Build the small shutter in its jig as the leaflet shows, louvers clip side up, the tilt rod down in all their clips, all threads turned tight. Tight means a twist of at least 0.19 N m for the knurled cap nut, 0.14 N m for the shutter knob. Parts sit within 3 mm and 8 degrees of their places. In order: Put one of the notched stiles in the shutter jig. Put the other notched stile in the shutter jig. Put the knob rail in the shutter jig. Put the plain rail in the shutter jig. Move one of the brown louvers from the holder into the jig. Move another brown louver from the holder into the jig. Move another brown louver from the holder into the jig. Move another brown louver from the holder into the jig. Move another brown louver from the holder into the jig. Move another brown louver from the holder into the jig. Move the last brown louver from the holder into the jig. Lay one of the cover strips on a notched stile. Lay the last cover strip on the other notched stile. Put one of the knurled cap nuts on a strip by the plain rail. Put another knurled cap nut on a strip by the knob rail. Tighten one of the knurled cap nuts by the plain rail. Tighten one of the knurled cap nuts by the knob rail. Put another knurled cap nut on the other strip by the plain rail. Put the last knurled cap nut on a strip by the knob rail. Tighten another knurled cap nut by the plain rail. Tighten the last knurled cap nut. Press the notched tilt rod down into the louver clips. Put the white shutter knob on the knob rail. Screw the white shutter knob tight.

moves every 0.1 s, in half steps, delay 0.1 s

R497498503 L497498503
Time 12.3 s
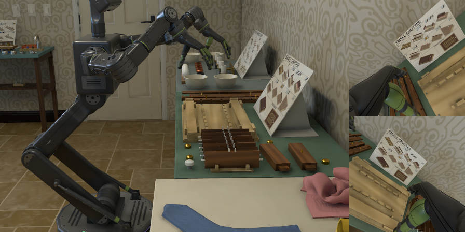C518 R516581673499600501600501495096t515488623i521606624m504606625r487607622l472604602e449570624 L547585759500600500400500505096t515512623i521394624m504394625r487393622l472396602e494568825

hold
Li501500500r500511501l500502501
Li502500500m501500500r500542494l502524507
Li502500500m502500500r502563467l506554496
Lr503550448l507560468
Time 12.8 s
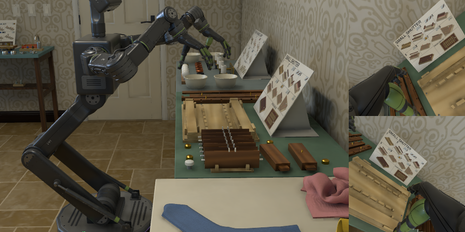C518 R516581673499600501600501495096t515488623i521606624m504606625r487607622l472604602e449570624 L546585759500600500400500505096t515512623i523395624m505394625r488439612l474425609e494568825

Ll505537455
Ll501510466
Ll500500486
Lr500499495l500499494
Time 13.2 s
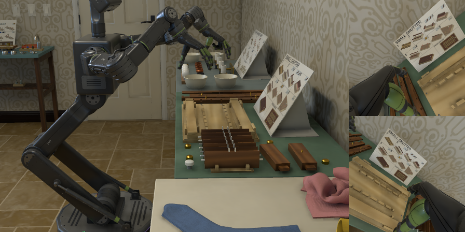C518 R516581673499600501600501495096t515488623i521606624m504606625r487607622l472604602e449570624 L546585759500600500400500505096t515512623i523394624m506394625r490461571l479462564e494568825

hold
Ri501500500r500489501l500498501
Ri502500500m501500500r500458494l502476507
Ri502500500m502500500r502437467l506446496
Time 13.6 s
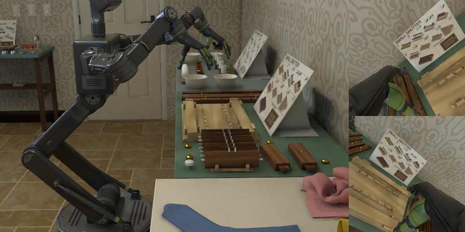C518 R516581673499600501600501495096t515488623i522605624m504606625r487599622l472602604e449570624 L547585759500600500400500505096t515512623i523394624m506394625r490460566l479461560e494568825

Rm502500500r503451448l507440468
Rl505463455
Rl501490466
Rl500500486
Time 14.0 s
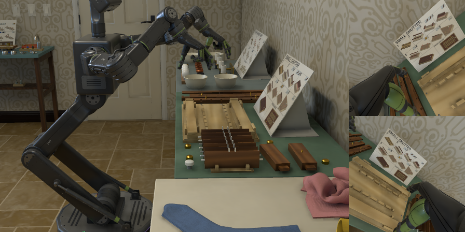C518 R516581673499600501600501495096t515488623i523606624m506606625r490540571l479538566e449570624 L547585759500600500400500505096t515512623i523394624m506394625r490460566l479461560e494568825

Rr500500495l500501494
R500492503 L498494501
R498482501e501484502 L498482501e500484500
R497466503e500468500 L498466501e500468500
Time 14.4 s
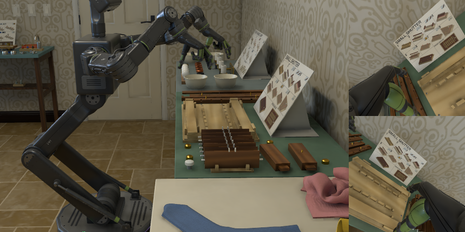C518 R516579673499600501600501495096t515488623i523606624m506606625r490540566l479539560e449569624 L547583759500600500400500505096t515512623i523394624m506394625r490460566l479461560e494566825

R497454503e501458502 L498454504e500458500
R498450504e504458502 L498450504e500458497
R500450503e504458502 L498450504e500458497
R498456501e501460502 L498456501e500460497
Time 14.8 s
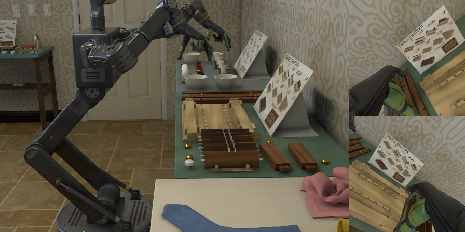C518 R516569673499600501600501495096t515488623i523606624m506606625r490540566l479539560e450559624 L547573759500600500400500505096t515512623i523394624m506394625r490460566l479461560e494557824

R497462503e500464500 L497464500e500464500
R497460503e501462502 L496462501e500464500
R497462503e500464500 L497464503e500466500
R497462503e501466502 L498464504e500466500
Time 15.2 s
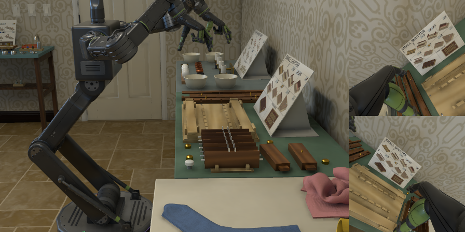C518 R516561673499600501600501495096t515488623i523606624m506606625r490540566l479539560e449551624 L547565759500600500400500505096t515512623i523394624m506394625r490460566l479461560e494548824

R498466504e503470500 L498466504e500470500
R498466504e503468500 L497464503e502468499
R497470503e497464497 L498470501e501466502
R498480501e496476498 L498482501e501478502
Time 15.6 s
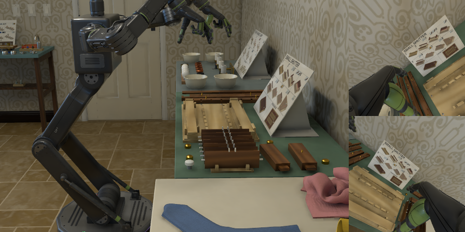C518 R516554674499600501600501495096t515488623i523606624m506606625r490540566l479539560e450546624 L547558759500600500400500505096t515512623i523394624m506394625r490460566l479461560e494543824

R498494501
hold
hold
hold
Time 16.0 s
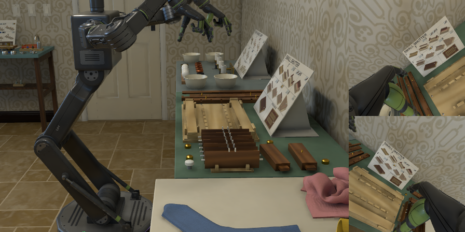C518 R516554673499600501600501495096t515488623i523606624m506606625r490540566l479539560e449543624 L547557759500600500400500505096t515512623i523394624m506394625r490460566l479461560e494540825

L497496503
B504498494
B513493479
B524486462
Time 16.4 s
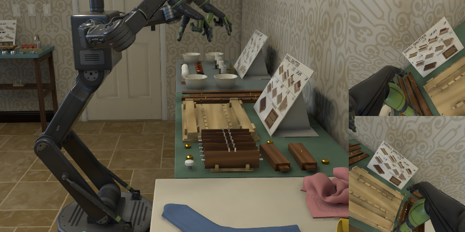C518 R516553672500600500600500493096t515488623i523606624m506606625r490540566l479539560e449543623 L547557757501600500400501506096t515512623i523394624m506394625r490460566l479461560e495540824

B532481449
B535479443
B533481447
B525485460
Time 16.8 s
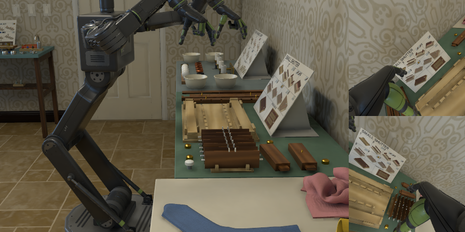C518 R517554645499600501598501478096t515488623i523606624m506606625r490540566l479539560e443543610 L561558724500600500402500522096t515512623i523394624m506394625r490460566l479461560e516540802

B513492478
hold
hold
hold
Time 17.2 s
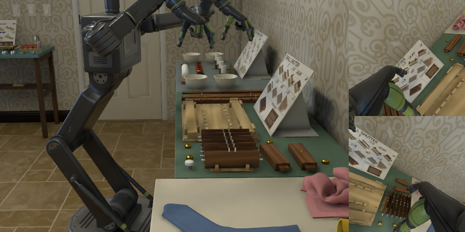C518 R514553637500600501596500473096t515488623i523606624m506606625r490540566l479539560e438542603 L563557713501600500404501527096t515512623i523394624m506394625r490460566l479461560e527540790

hold
hold
hold
hold
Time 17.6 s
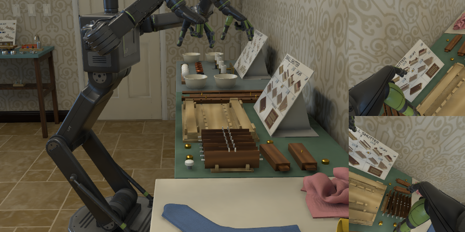C518 R515554636499600501596501473096t515488623i523606624m506606625r490540566l479539560e438543603 L564558712500600500404500527096t515512623i523394624m506394625r490460566l479461560e527540789

hold
hold
R498498501500502500500t500501500i500499500m500499500 L498498507t500499500i500501500m500501500
R504500486500508500500t500512501i500485501m500488500 L501500514500508500500t500488501i500515501m500512500
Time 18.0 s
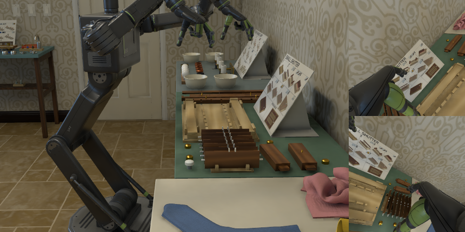C518 R515553636500600501596501472096t515488623i523605624m506606625r490540566l479539560e438543603 L563557713500600500404500527096t515512623i523395624m506394625r490460566l479461560e527540789

R509498472500516500500 L502500532500518500500
R514496453500530500500t500514501i501487500m500488500 L504498556500530500500t500486501i501513500m500512500
R519496434497542500500t500510500i501489500m500488500 L504498579500540500500t500489500i501511500m500512500
R523500417497552500500t500511500i500488500m500488500 L505498596498550501500t500488500i500512500m500512500
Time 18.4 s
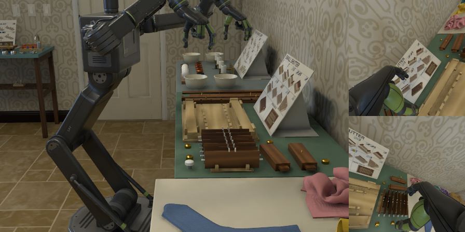C518 R518554625499600501588501452069t515504625i524587625m506590625r490540566l479539560e439542603 L564557724501600500412500547069t515496625i524413625m506410625r490460566l479461560e525544802

R526506407499556498500t500512500i500488500m500488500 L507498605498556501500t500488500i500506500m500512500
R525528410500554500500t500512500i500488500m500488500 L507498607498558501500t500495500i500505500m500505500
R521554421498548501500t500510500i500495500m500488500 L507498607500558500500t500497500i500503500m500505500
R514578448497532500500t500508500i500496500m500495500 L507498605500558500500t500502500i500501500m500501500
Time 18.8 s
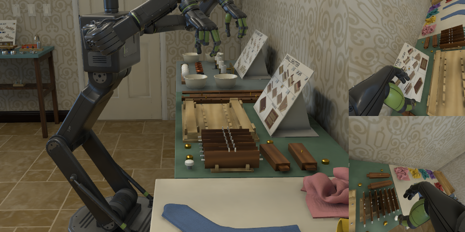C518 R524560606499600501562502422040t515518625i524572625m506574625r490540566l479539560e442544604 L566558747500600500440500580050t515486624i524422625m506420625r490460566l479461560e519550821

R507594474497516500500t500503500i500498500m500496500 L507498605500558500500t500493499i500503499m500504499r500500499l500500499e475506546
R500602490499506498500t500499500i500499500m500499500 L505502606500558500500t500497500i500501500m500501500r499500500l501500500
R497606500t500504499i500497499m500496499r500500499l500500499 L505510606500556500500t500492499i500504500m500504499r500500499l500500499
R498606501t500501500i500499500m500499500r500501500 L505534593500550500500t500501500i500499500m501500500r500500501l500500501
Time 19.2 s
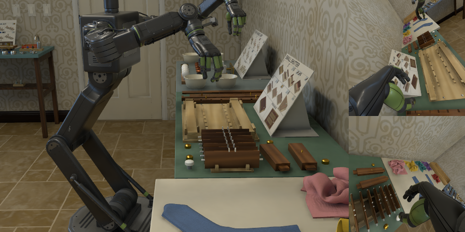C518 R525582603500600500556501417034t515521624i524570625m506570625r490540566l478539560e439552603 L567559770500600499479501598043t515482624i524424625m506424625r490460566l479461559e514551829

R498604501t500505499i500498500m500498499r500500499 L505560576500544500500i500499500
R498592501t500500501i500501500m500501500r500500501l501500500 L503584549502528499500
R498578501i500501500 L502598524502514499500
R497554500t500499500 L498600510r500500499l500500499
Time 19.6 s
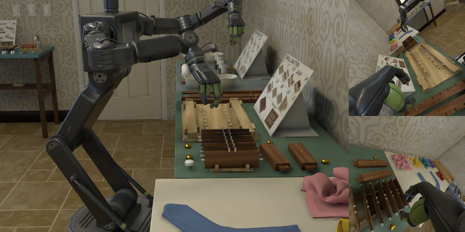C518 R525603603500600500556501417031t515524625i524570625m506570625r490540566l479539559e436558602 L569576782500600499501501600045t515483624i524423625m507423625r490460567l478461560e510559833

R497532500 L497600503e483530517
R497512500 L496602501e484532513
L497604500500500500500e487536506
R498498501 L497604500
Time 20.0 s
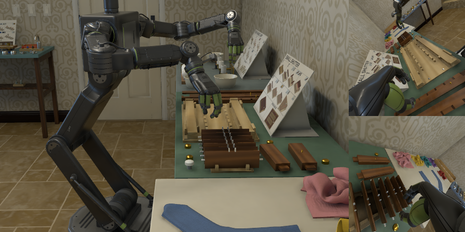C518 R525608603500600500556501417031t515524624i524570625m506570625r490540567l479539559e436560603 L568596782500600500502500600045t515483624i524423625m507423625r490460566l478461559e507564836

L498604501
L498602501
L497598500
L497590500
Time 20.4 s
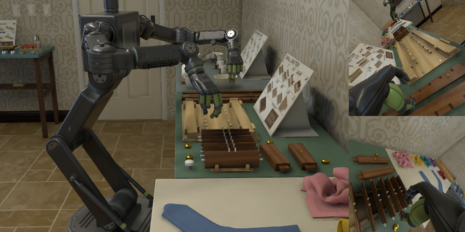C518 R525608603500600500556501417031t515524624i524570625m506570625r490540567l479539559e436560603 L568622782500600500502500600045t515483624i524423625m507423625r490460566l478461559e504575835

L497574500
L497554500
L498532501
L498514501
